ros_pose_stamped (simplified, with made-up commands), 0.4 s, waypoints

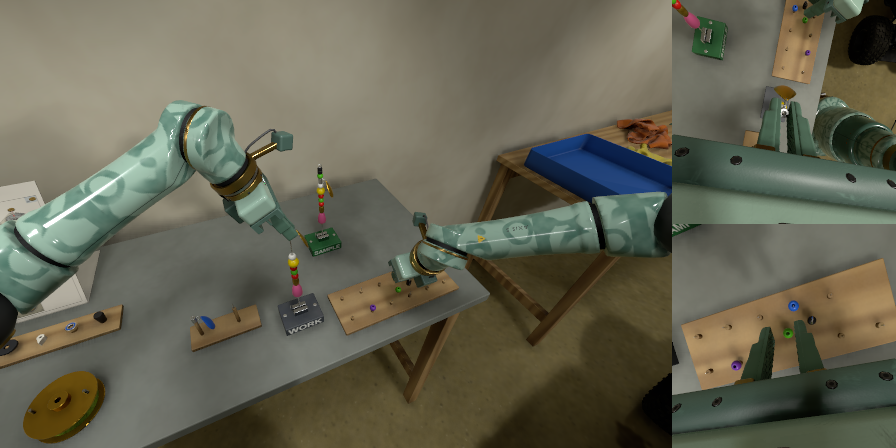R 518 -270 918, 45 6 -89, 10 -99 -1, 24. L 511 -23 1117, 8 -44 -90, -98 -18 0, 9. Base. Camera 123 -19 1463, 73 -17 -66, -22 -97 0
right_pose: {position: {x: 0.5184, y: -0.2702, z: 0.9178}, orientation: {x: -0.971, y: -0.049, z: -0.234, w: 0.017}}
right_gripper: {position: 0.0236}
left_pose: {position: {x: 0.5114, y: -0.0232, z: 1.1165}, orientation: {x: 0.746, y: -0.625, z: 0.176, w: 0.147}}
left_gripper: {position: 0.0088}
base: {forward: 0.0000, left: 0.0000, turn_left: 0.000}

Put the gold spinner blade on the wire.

right_pose: {position: {x: 0.5185, y: -0.2701, z: 0.9177}, orientation: {x: -0.971, y: -0.049, z: -0.234, w: 0.017}}
left_pose: {position: {x: 0.5094, y: -0.0235, z: 1.1124}, orientation: {x: 0.746, y: -0.625, z: 0.175, w: 0.147}}
left_gripper: {position: 0.0065}
base: {forward: -0.0001, left: 0.0001, turn_left: 0.000}
